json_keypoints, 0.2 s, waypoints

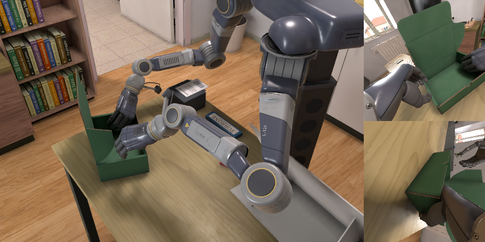R 525 -143 26, 65 -4 -76, -3 100 -8, 15, tips 13 33 124, 21 62 125, 4 63 124, -12 64 121, -27 62 109. L 469 95 134, 12 -33 -94, -98 8 -16, 30, tips 15 -24 124, 21 -69 125, 4 -69 125, -13 -70 122, -28 -72 109. Base. Camera 446 888 903, -12 -75 -65, -98 17 -1
{"right": {"points": [446.9, -138.5, 116.2, 525.9, -160.7, 26.9, 524.8, -126.0, 24.1], "thumb": [12.7, 32.6, 123.5], "index": [21.0, 62.2, 124.9], "middle": [4.1, 62.8, 124.4], "ring": [-12.1, 63.9, 121.0], "little": [-27.3, 61.5, 109.4]}, "left": {"points": [453.9, 134.2, 246.8, 444.4, 97.1, 130.4, 493.2, 93.0, 138.2], "thumb": [15.0, -24.5, 124.2], "index": [21.4, -68.8, 125.3], "middle": [4.0, -69.3, 125.5], "ring": [-12.7, -69.7, 121.8], "little": [-27.7, -71.9, 109.0]}, "base": [0.0, 0.0, 0.000]}

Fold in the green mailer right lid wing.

{"right": {"points": [445.3, -144.8, 150.7, 519.5, -166.5, 56.0, 516.9, -119.7, 54.8], "thumb": [14.2, 25.7, 123.5], "index": [21.0, 67.7, 124.9], "middle": [4.1, 66.1, 124.4], "ring": [-12.1, 67.6, 121.0], "little": [-27.8, 68.8, 109.3]}, "left": {"points": [455.0, 171.6, 236.3, 437.1, 119.2, 126.7, 488.6, 123.5, 128.5], "thumb": [15.1, -21.9, 124.2], "index": [21.4, -71.4, 125.2], "middle": [4.0, -71.3, 125.5], "ring": [-12.7, -72.2, 121.8], "little": [-27.7, -74.0, 109.0]}, "base": [-0.1, 0.0, 0.000]}
